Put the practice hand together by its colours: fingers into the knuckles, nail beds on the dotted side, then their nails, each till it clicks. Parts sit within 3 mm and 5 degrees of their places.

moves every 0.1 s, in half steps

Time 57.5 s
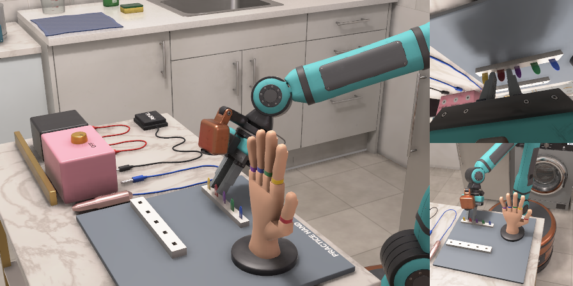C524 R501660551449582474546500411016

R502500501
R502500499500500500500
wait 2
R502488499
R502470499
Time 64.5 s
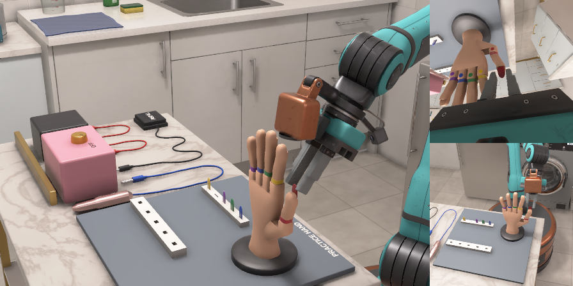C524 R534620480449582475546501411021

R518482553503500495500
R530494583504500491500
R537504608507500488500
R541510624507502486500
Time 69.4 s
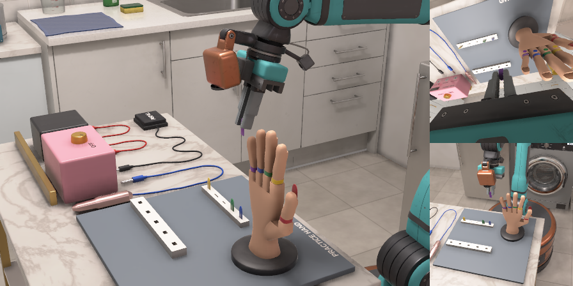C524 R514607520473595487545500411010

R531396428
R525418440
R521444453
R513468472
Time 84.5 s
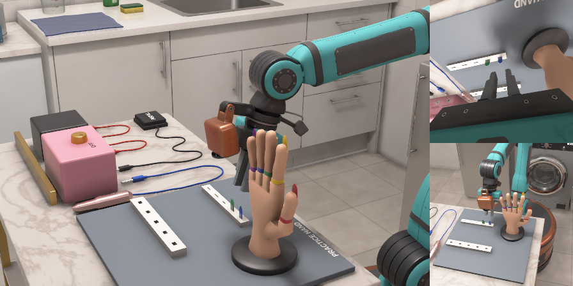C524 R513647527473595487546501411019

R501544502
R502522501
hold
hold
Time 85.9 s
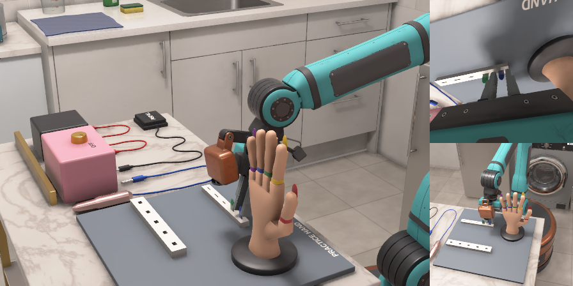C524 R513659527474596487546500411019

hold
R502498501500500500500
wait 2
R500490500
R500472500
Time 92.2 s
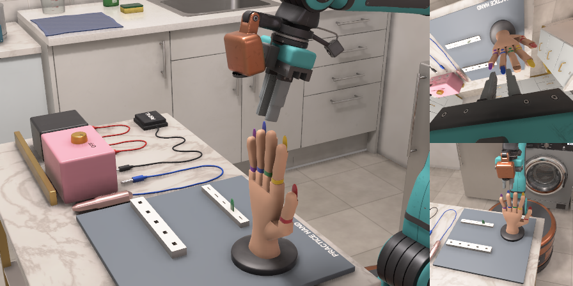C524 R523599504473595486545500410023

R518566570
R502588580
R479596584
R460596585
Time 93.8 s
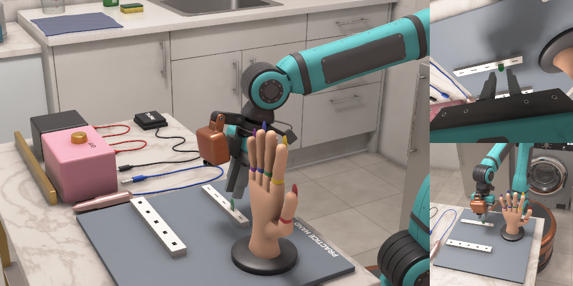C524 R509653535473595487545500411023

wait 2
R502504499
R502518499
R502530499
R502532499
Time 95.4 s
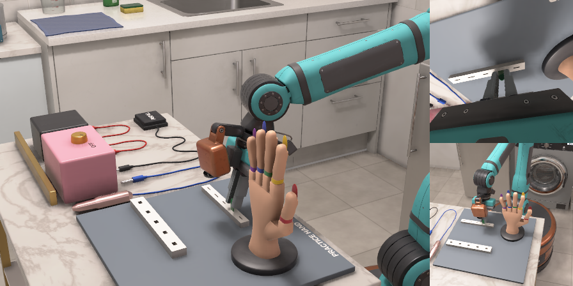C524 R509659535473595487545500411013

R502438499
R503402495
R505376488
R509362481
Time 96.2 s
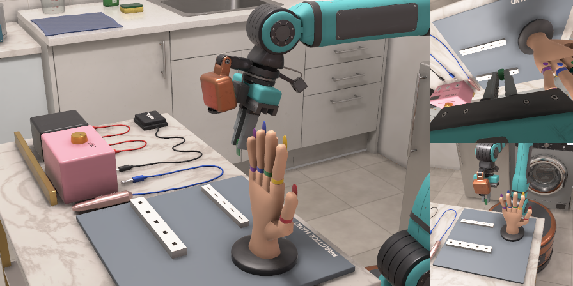C524 R512621528473595487545501411013

R527374437
R531380428
R534386419
R539392411
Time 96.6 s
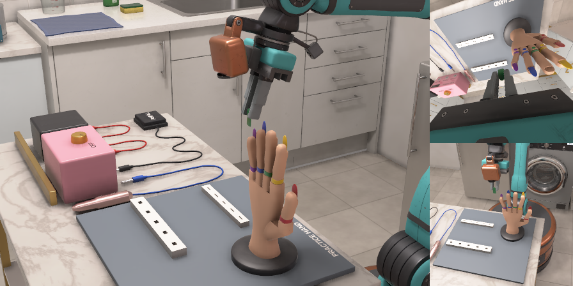C524 R516603518473595487545501411013

R541402406
R543412404
R541440411
R533474423
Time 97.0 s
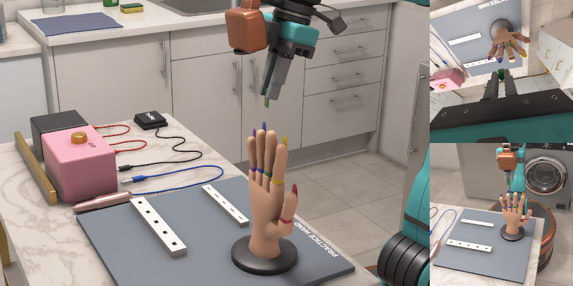C524 R524588500473595487545501411013

R525506444
R516526467
R509530485
hold
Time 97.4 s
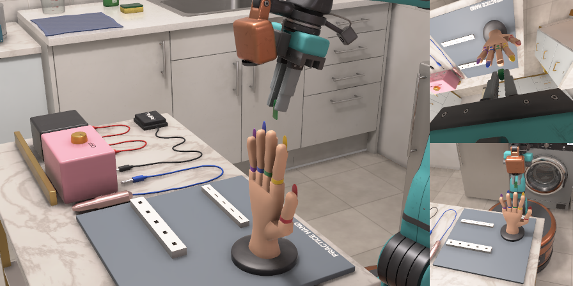C524 R526591495473595487545501411013

hold
hold
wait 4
R502506501
R503518503
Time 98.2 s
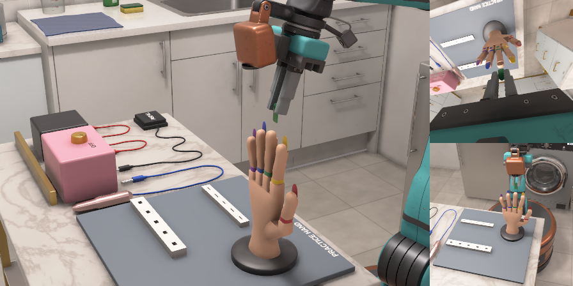C524 R526592495473595487545500411013

R503526505
R503530505
R502526501
R498518499
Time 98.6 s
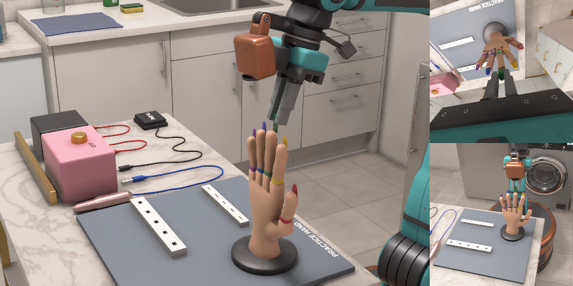C524 R526598495473595487545500411013

R497514497
R498514499
R500516500
R501520502
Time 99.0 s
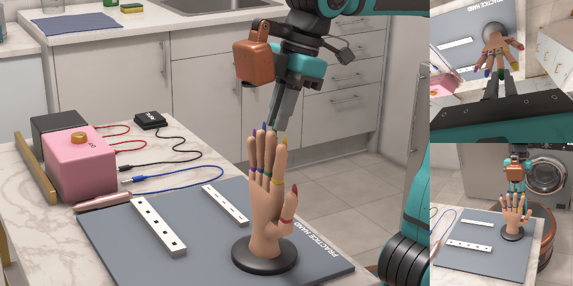C524 R526600495473595487545500411013

R501518502
hold
hold
hold
R500504500
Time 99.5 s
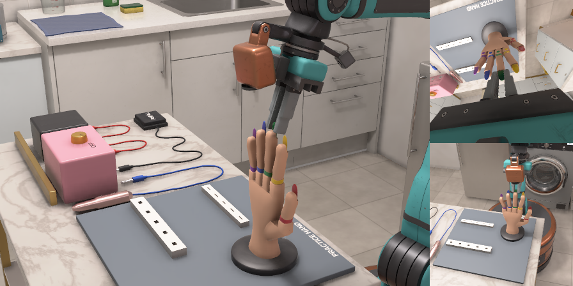C524 R526601495473595486545500411013

R501498502
R502496501
hold
hold
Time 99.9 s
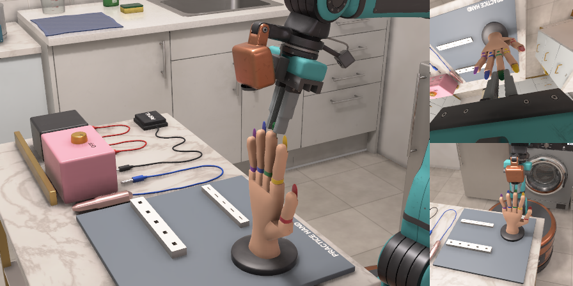C524 R526601495473595487545500411013

R502496501501502502510
R502496501500502500506
hold
R501498502500500500500
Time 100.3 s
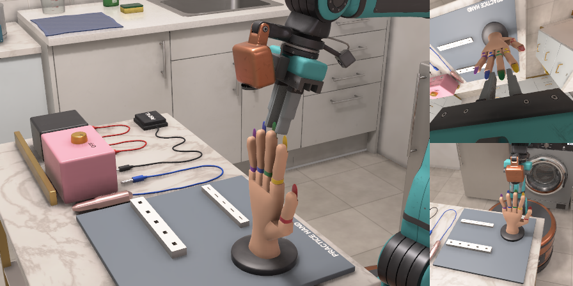C524 R526601495473595487545500411023

hold
hold
hold
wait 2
R502488501
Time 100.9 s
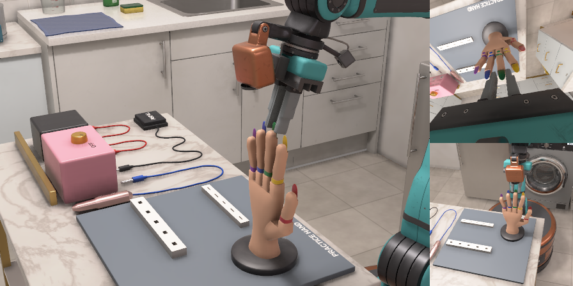C524 R526601495473595487545500411019

R502474501
R507450502
R512426505499500502500
R521418509497500505540
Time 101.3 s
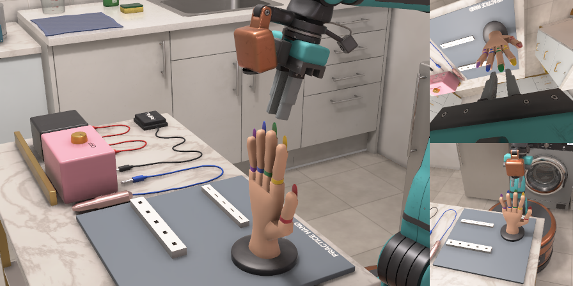C524 R527593495473595487545500411019

R528428513495498505540
R531452515497498505535
R526482512497500505500
R516500506
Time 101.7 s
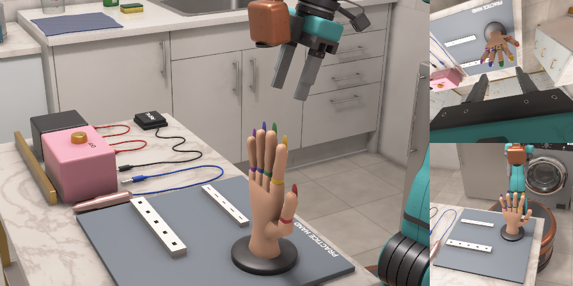C524 R531585497470594485545500411060

hold
R505502503
hold
hold
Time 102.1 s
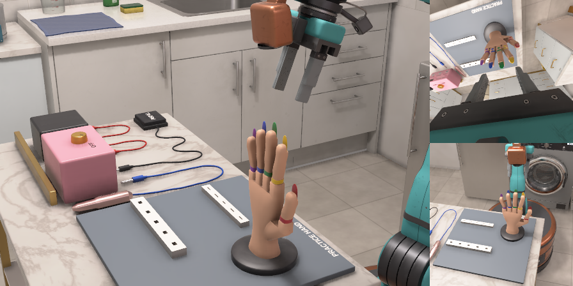C524 R532586497469594485545500411060

hold
hold
hold
hold
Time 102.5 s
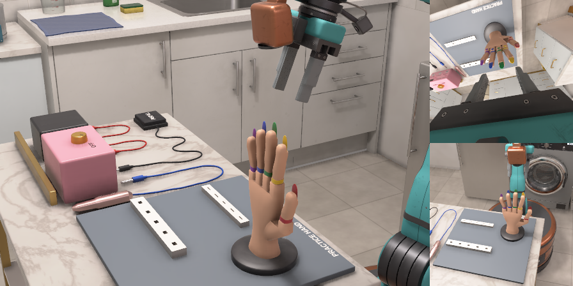C524 R532586497469594485545500411060

hold
hold
hold
hold
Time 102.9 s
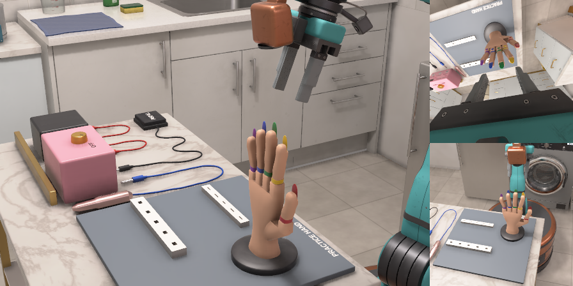C524 R532586497469594485545500411060

done
